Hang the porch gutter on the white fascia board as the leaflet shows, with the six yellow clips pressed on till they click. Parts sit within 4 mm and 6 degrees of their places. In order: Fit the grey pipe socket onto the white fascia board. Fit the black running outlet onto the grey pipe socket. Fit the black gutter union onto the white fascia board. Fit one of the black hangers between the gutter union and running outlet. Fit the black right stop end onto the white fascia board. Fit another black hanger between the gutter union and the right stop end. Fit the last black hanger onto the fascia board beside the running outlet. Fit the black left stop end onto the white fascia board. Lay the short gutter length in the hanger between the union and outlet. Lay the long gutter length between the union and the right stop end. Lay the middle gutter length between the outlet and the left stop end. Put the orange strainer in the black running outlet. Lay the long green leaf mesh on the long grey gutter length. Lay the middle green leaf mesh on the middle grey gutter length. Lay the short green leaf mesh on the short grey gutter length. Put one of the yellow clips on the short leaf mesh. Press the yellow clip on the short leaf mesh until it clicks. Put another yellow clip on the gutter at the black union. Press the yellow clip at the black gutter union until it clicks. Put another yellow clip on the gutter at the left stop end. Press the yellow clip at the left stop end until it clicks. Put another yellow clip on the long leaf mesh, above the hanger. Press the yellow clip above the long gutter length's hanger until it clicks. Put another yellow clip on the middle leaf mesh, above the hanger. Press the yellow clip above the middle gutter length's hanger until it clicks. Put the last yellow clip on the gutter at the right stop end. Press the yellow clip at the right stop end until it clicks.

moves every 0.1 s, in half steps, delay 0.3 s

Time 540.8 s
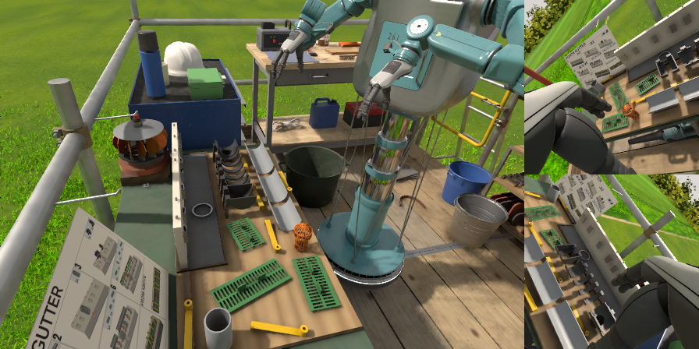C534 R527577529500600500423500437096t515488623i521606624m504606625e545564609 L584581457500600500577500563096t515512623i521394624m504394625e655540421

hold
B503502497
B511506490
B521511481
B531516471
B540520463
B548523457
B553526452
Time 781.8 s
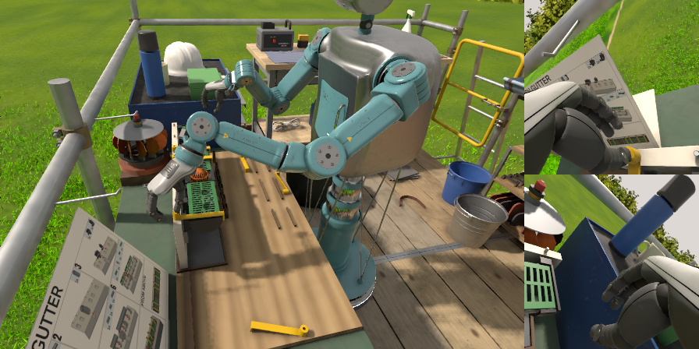C534 R454618540477596514417473548032t515523624i524571626m506570625e520620570 L450622390499600500570501572025t515473624i524433626m506433625e539591405

L502490499t502502502
L502486499t502502502
L502488499t501501501
hold
Lt499499499
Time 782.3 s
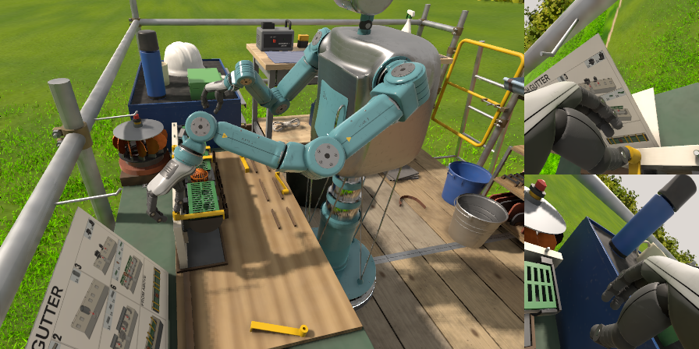C534 R453618540477596514417474548032t515523624i524571626m506570625e519620570 L450622390501600501570499572025t515473624i524433626m506433625e539591405

hold
hold
R518518496496500495500e521516492 L500494500t500501500m500499500
R537538494491500491500e539526493 L502488499498498501500
R555554489488500488500 L517480499496494502500
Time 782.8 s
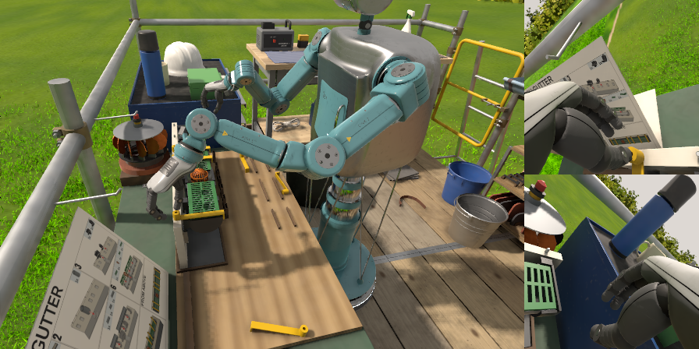C534 R453618540477596514417474548032t515523624i524571626m506570625e519620570 L450621390500600500570500572025t515473625i524433626m506433625e539591405

R563562488487500486500 L537480498495486504500
R567568488486500485500 L564500494492478506500e545532470
R567570488485500483500 L584524491490472507500
R565572487485500483500 L593540491488470508500
R561572489484500485500 L592544494487468506500
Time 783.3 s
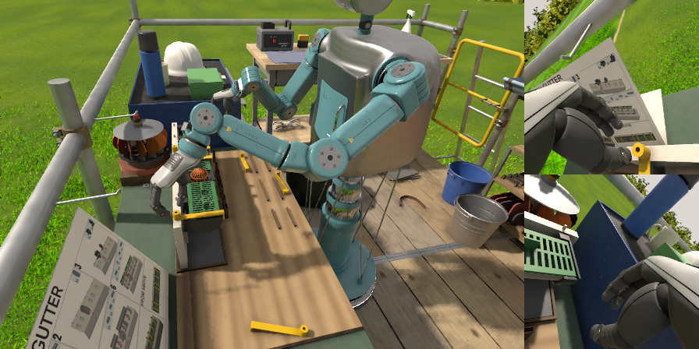C534 R464628538485599506415484550032t515523624i524571626m506570625e530626569 L454617390498600498566503575026t515474625i524433626m506432625e541592403

R553568490487500486500 L590546493487468506500
R543560493488500488500 L587546492486468504500
R527548496492500493500e533504513 L578542492486472504500
R513536498496500495500e517500512 L566538495488476503500
R502520499 L551530496491480500500
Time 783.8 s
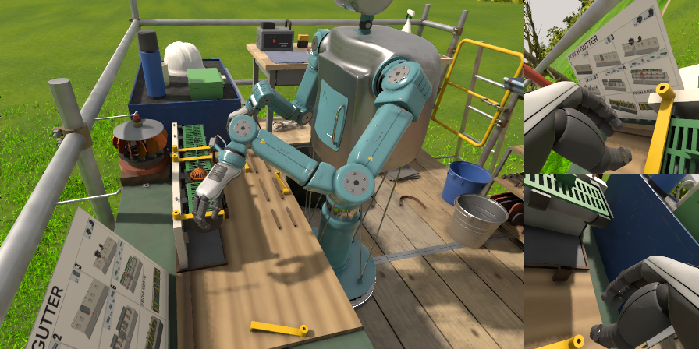C534 R481647534499600492414503551032t515523624i524571626m506570625e548632571 L477626387493599486543516589026t515474625i524433626m506432625e558605397

L539522497494486501500
R500500500 L521512499497492499500
L506506499
hold
hold
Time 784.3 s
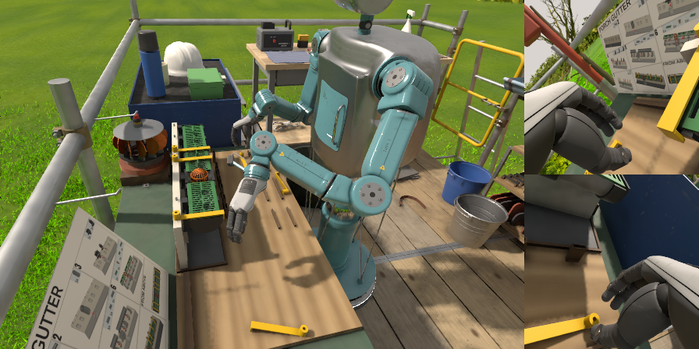C534 R485655533503599488414509551032t515523624i524571626m506570625e554633574 L493634385494597475523526594026t515474625i524433626m506432625e569611396

hold
R498514501
R498530501502500499500
R498538501
R500536500
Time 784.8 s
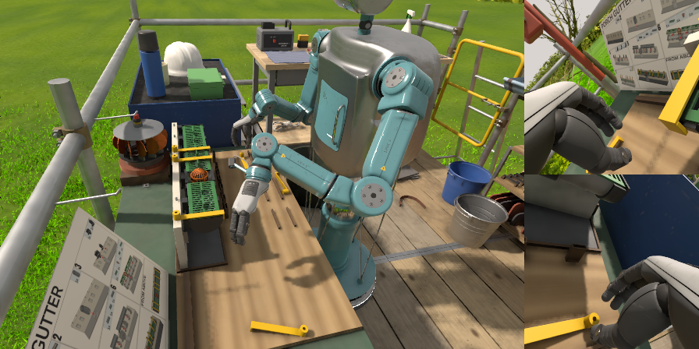C534 R485655533503599488414509551032t515523624i524571626m506570625e554633574 L494635385495597475522526594026t515474625i524433626m506432625e569611396

R500530500
R500524500
R500514500
hold
hold
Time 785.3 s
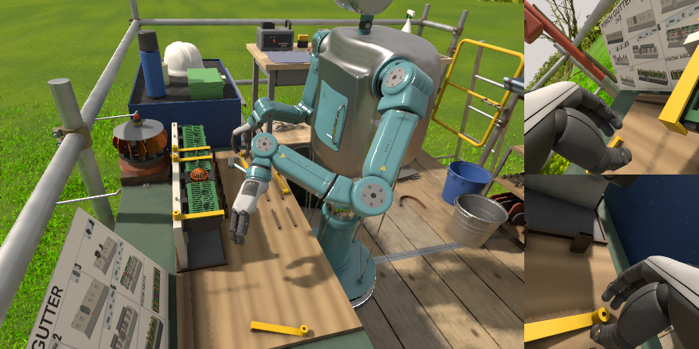C534 R484663533503599489414509551032t515523624i524571626m506570625e556633574 L494635385495597475522526594026t515474625i524433626m506432625e569611396

R500502500t500503500i500497500m500498500
Rt500506500i500495500m500495500
R502502499i500495500
Rt500505500i500494500m500495500
R500500500t500504500i500494500m500495500
Rt500504500i500494500m500495500
